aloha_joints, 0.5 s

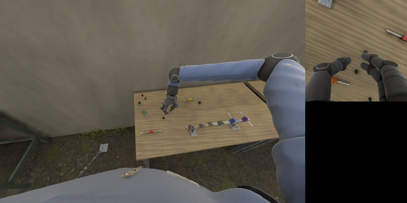R joints 87 26 -107 109 -74 -9 48, 658 -50 106, 0 -1 -100, -56 83 -1, 26, tips 0 -25 177, 15 23 178, -15 23 178. Torso joints 863. Base. Camera 135 7 834, 63 10 -77, 16 -99 0
[1.526, 0.450, -1.874, 1.902, -1.286, -0.153, 0.841, 0.17, 0.000, -0.025, 0.177, 0.015, 0.023, 0.178, -0.015, 0.023, 0.178, 0.863, 0.000, 0.000, 0.000]

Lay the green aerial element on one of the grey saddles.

[1.490, 0.193, -1.854, 1.722, -1.292, -0.135, 0.833, 0.17, 0.000, -0.025, 0.177, 0.015, 0.023, 0.178, -0.015, 0.023, 0.178, 0.862, 0.000, 0.000, 0.000]
